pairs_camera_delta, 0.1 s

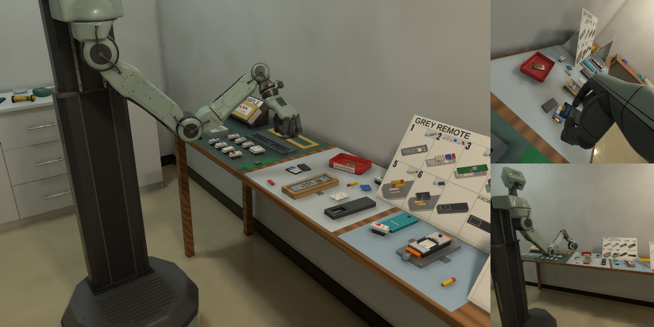R 160 -101 1741, 3 92 40, 66 29 -69, 15, tips 23 31 130, 23 78 131, 8 53 77, -13 51 68. Base. Camera 737, -3 -92 -40

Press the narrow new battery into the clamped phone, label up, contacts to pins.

position x=+0 y=+0 z=+0 grip=-15 thumb thumb_x=+1 thumb_y=+17 thumb_z=-7 index index_x=+3 index_y=-17 index_z=-8 middle middle_x=+0 middle_y=+0 middle_z=+0 ring ring_x=+0 ring_y=+0 ring_z=+1 | base forward=+52 left=+0 turn_left=+0.1
